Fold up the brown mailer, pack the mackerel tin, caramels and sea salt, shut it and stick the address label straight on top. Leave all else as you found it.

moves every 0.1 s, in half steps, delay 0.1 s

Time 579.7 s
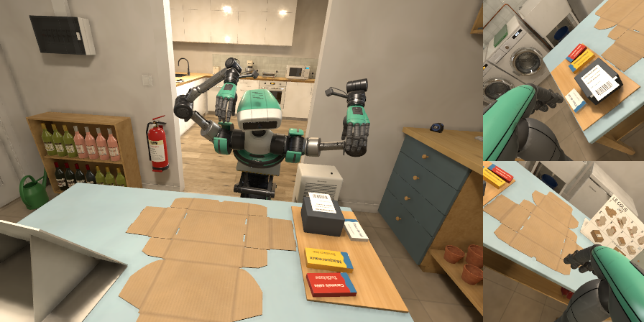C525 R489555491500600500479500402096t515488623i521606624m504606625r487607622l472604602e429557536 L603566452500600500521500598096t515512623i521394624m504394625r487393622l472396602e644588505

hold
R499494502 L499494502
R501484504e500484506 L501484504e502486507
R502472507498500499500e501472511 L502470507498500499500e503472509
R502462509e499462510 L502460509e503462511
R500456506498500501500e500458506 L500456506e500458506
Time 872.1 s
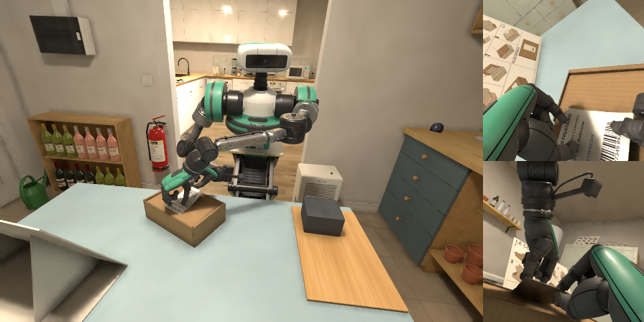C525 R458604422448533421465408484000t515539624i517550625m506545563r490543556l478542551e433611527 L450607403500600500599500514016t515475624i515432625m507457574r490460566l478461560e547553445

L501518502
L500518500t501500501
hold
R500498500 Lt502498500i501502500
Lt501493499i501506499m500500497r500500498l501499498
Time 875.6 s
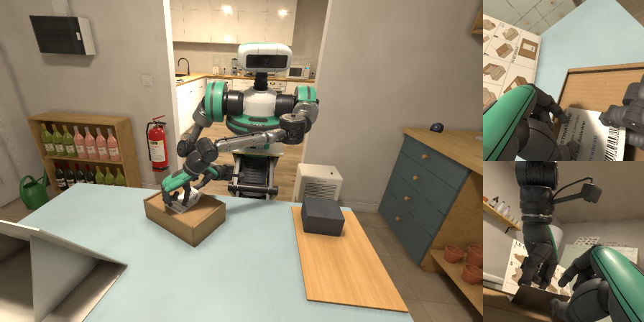C525 R458602422448533421465408484008t515530625i516563625m507543574r490540566l479539559e433611527 L450607403500600500599500514016t515475624i516433625m506457574r490460566l479461560e547553445

R499500498 Li499500501
hold
R501500502
R502502507
R502502509 Li500499500
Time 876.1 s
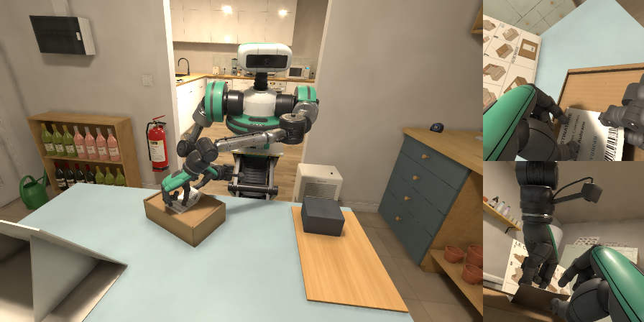C525 R458602423448533421465408484008t515530625i516563625m507543574r490540566l479539559e433611528 L450607404500600500599500514015t514475625i515433626m506457574r490460566l479461560e547553445

R502500507 Lt502499500i500498500
R504500507
R503502509
R503502509 Li499498500
R502502507
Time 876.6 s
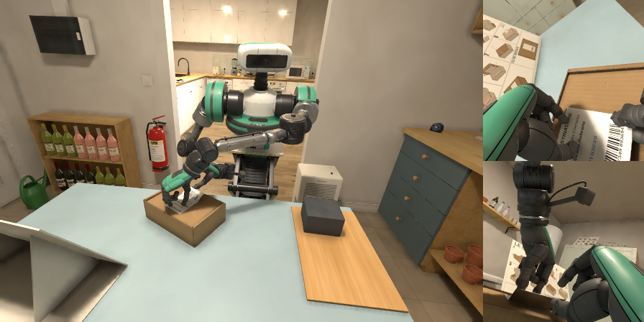C525 R459602426448533421465408484008t515530625i516563625m507543574r490540566l479539559e433611529 L450607404500600500599500514015t515475624i515433625m506457574r490460566l479461560e547553445

R502502507
R502502509 Lt502499500
R503500509
R504500507 Li499498501
R501502504
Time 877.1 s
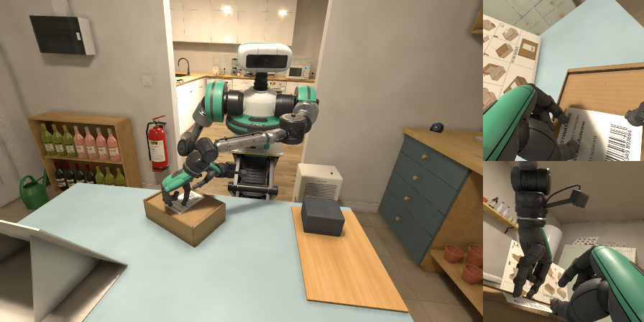C525 R460602428448533421465408484008t515530625i516563625m507543574r490540566l479539559e433611531 L450607404500600500599500514015t515475624i515432625m506457574r490460566l479461560e547553445

Lt503499501
Li500497500
hold
hold
Li499500500
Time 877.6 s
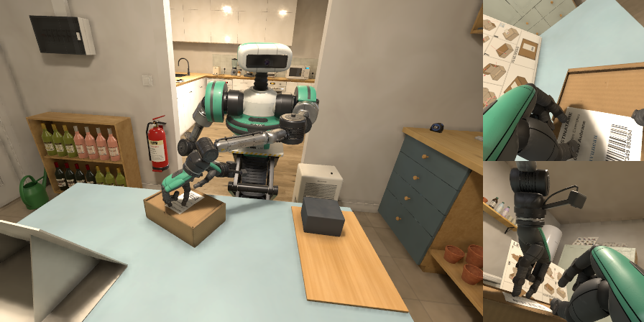C525 R461602429448533421465408484008t515530625i516563625m507543574r490540566l479539559e433611531 L450607403500600500599500514016t515474625i515430626m506457574r490460566l479461560e547553445

R489500501 L500514500t501495500i500504500
R462496516502500501500 L499498498t500494500i500506500
R437492521505498504500 L497486497t500494500i501506500
R430492502512496508500 L495484496t500494500i501506500
R437494479517494511500 L495492496t500494500i501506500
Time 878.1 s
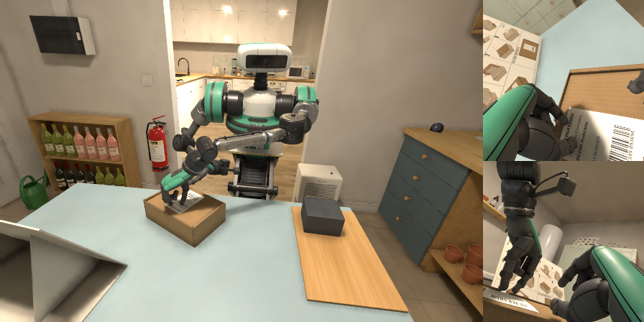C525 R449601431449535422468408479008t515530625i516563625m507543574r490540566l479539559e422603536 L450605403501600500599499514006t515468625i516436626m506457574r490460566l479461560e547552445

R448498466521494514500e449456489 L497500495t500494500i500506500
R460502465519494514500 L499504496t499494500i500506500
R477508479512496508500 L499510498t499494500i500506500
R493514494 L498516499t500494500i501506500
R501518502 L500520500t501496499i501505499
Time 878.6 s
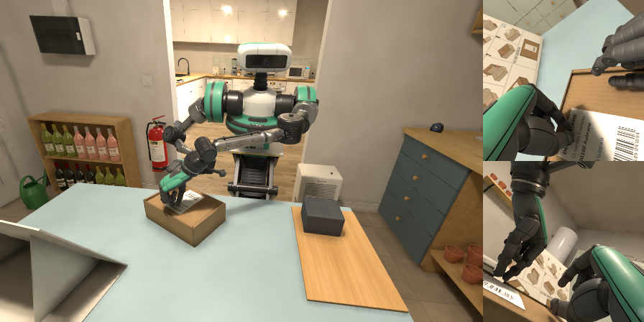C525 R440603425449541424477409466008t515530625i516563625m507543574r490540566l479539559e414596534 L449607402500600500599500514000t515459625i516445626m506457574r490460566l479461560e545554446

R501516502 L502518501t501488496i502511496m500500498r500500498l500500499
Lt502480492i503519492m500500497r500500497l501500497
Rt500499500 L500518500t503477490i504522490m500500497r500500497
L498518499m500500497r500500497l501499497
Lm500500497r500500497
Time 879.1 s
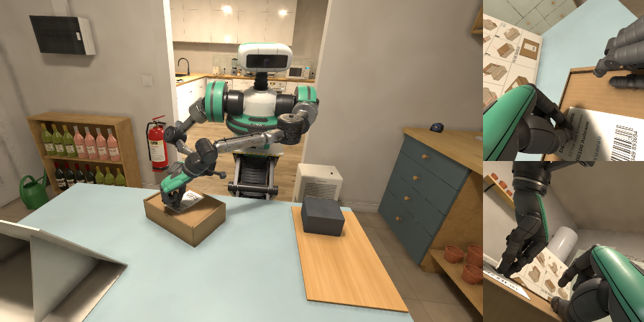C525 R441605425449541424477409466005t515533624i516563625m507543574r490540566l479539559e415596534 L450607402500600500599500514000t513457624i517449625m506457571r490460563l479461556e545554446

Rt500496500 Lm500500497r500500497l500500498
L499516498m500500497r500500497l500500498
R499504498 L500502500m500500497l500500498
R499508498t500495501 L501486502m500500497r500499497l500499498
Rt500494501 L509478513m500500497l500499498
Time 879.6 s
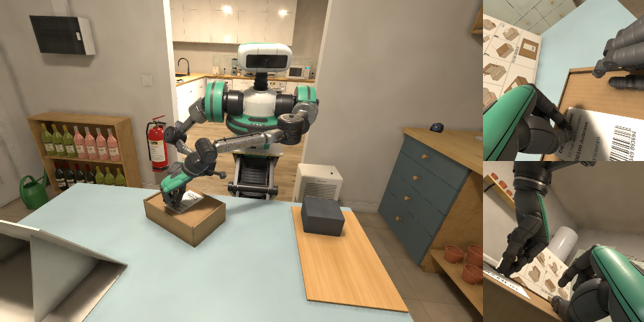C525 R441605425449541424477409466004t515534623i516563625m507543574r490540566l479539559e415596534 L450606403500600500599500513000t513457624i517449625m506456566r490460559l479460553e546553445

Rt500492502 L517480526l500499498e544478479
L526490533m500499498r500499499
Rt500491502 L525496535l500499499
Rt501491502 L516500523m500499499r500499499
Rt501490501 L505500510r499499499
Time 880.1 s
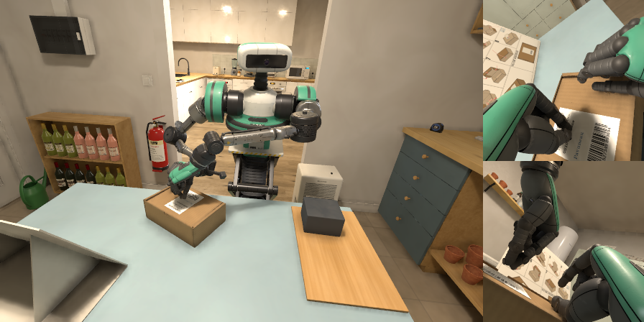C525 R441605425449541424477409466005t515533624i516563625m507543574r490540566l479539559e415596534 L455604410500600499599500514000t513457624i517449625m506455563r490459557l478458551e557549441

Rt501490501 Lt504480492i503518492m500499499
Lt503490496i502509496m500499497r500499498l500499498
Rt501489502 Lt502497498i500502499m500499498l500499499
Lt502498498i500502499m500501502r500499501l501501501
Rt501488502 Lm500502505r500500503l501502503
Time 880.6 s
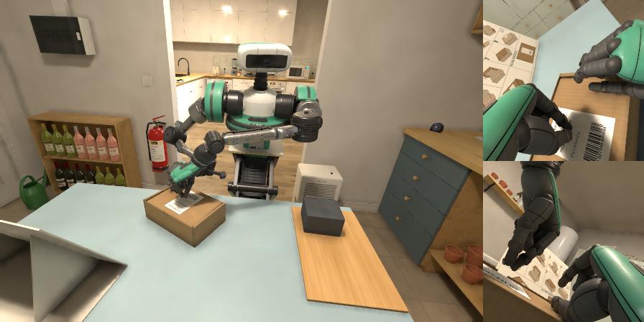C525 R441605425449541424477409466006t515532624i516563625m507543574r490540566l479539559e415596534 L455603411500600500599500514000t513458624i517447626m506454561r490457555l478458550e558549441

L499502498m500501505r500501504l501502503
Rt501488502 Lm500501504r500501503l500501503
Li500502499
Lr500500501
Rt501488501 Lm500500501l501500501
L498504499t501497499r500500501
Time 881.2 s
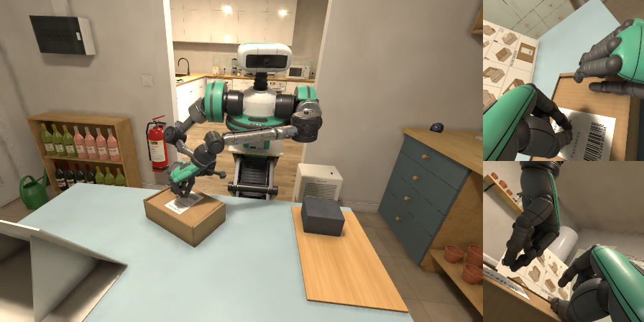C525 R441605425449541424477409466007t515531625i516563625m507543574r490540566l479539559e415596534 L455604411500600500599500514000t514458623i517447625m506456567r490458560l478460554e557550441

L498510499
L500516500
L501518498
Rt501487501 L501518498
L498518499e499522502
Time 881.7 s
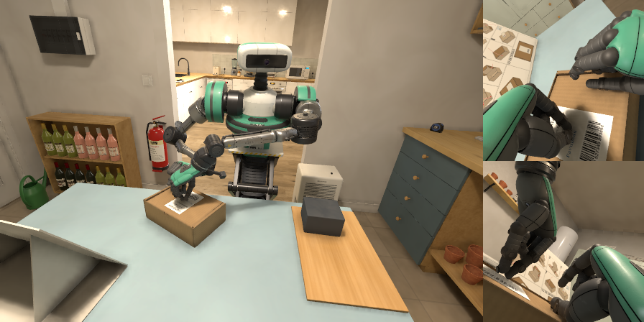C525 R441604425449541424477409466006t515531624i516563625m507543574r490540566l479539559e415596534 L455607410500600500599500514000t514458623i517447625m506456568r490458561l479460555e557551441

L500518500e499524502
Lt502490497i502507498
Rt501486502 L501520498t503482494i503515494m500500499r500500499l500500499
Lt503478491i503519491m500499498r500500498l500499498
Lm500500497r500499497
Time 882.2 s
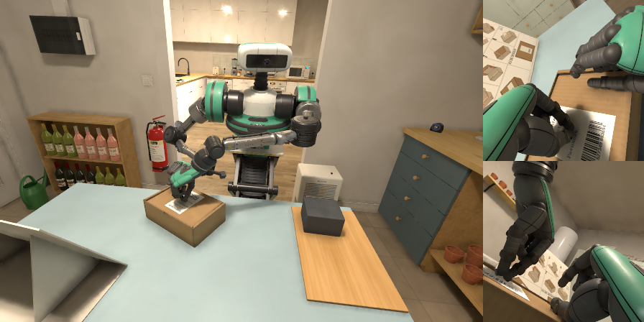C525 R441604425449541424477409467007t515531624i516563625m507543574r490540566l479539559e415596534 L454607410499600500599501514000t512451622i522453624m506456567r490458560l479459554e557554441

L505516504t505485494i498514493m500500497l500499498
L512514508i502511495m500500497r499499498l500499498
L517514513r499499498
L517516520t509487495i502513494m500500498
L517516522r500500499
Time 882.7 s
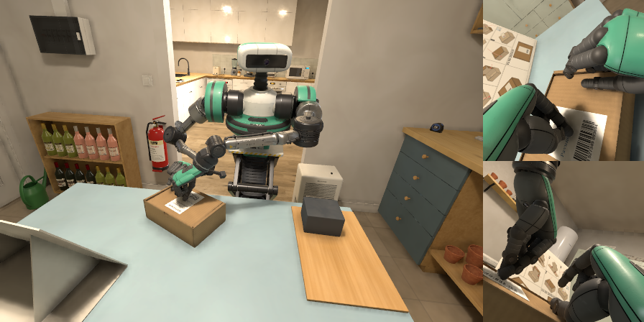C525 R441604425449541424477409466008t515530624i516563625m507543574r490540566l479539559e415596534 L457608413499600499599501514000t508449621i518456622m506455564r490457556l478458551e561553440

L517518522t509486495
L518516522t508489496i501509495m500500498r500500499l500500499
L518516524t508487495i501510495
L515518521
hold
